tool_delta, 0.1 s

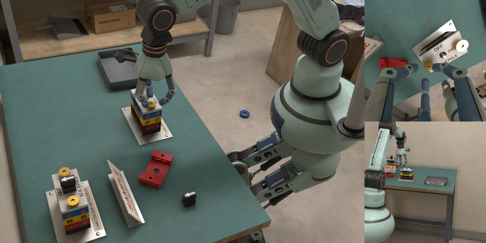R -24 660 801, 0 100 -1, 65 0 76, 34, tips 0 -25 147, 22 13 146, -21 12 146. Camera 796, 6 68 74, 100 -9 0

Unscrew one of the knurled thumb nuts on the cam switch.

R509505500501500514499t500500500i500500500m500500500
